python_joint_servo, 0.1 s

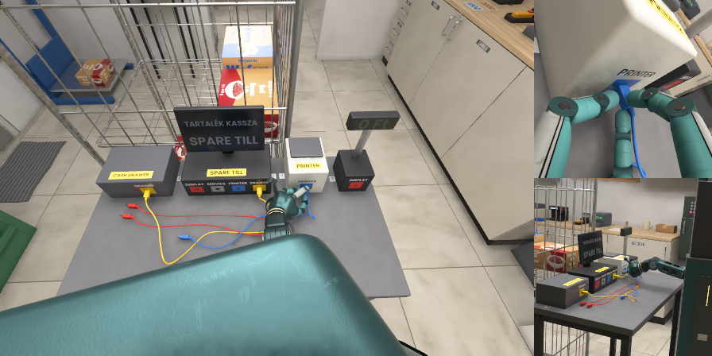R joints -79 -2 103 -9 -35 102, 283 444 48, 81 47 -34, 56 -79 23, 14, tips 0 -14 152, 13 7 152, -14 8 153. Torso joints 639. Base. Head 74 54. Camera 50 70 724, 16 56 -81, 96 -27 0
arm.servo_j([-1.377, -0.043, 1.795, -0.153, -0.615, 1.782])
arm.gripper.move(0.014)
arm.move_thumb(0.000, -0.014, 0.152)
arm.move_index(0.013, 0.007, 0.152)
arm.move_middle(-0.014, 0.008, 0.153)
torso.move(0.639)
base.move(0.000, 0.000, 0.000)
head.move(1.299, 0.949)

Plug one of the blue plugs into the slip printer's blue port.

arm.servo_j([-1.384, -0.049, 1.801, -0.162, -0.615, 1.792])
arm.gripper.move(0.026)
arm.move_thumb(0.000, -0.021, 0.153)
arm.move_index(0.019, 0.011, 0.152)
arm.move_middle(-0.019, 0.011, 0.153)
head.move(1.297, 0.949)
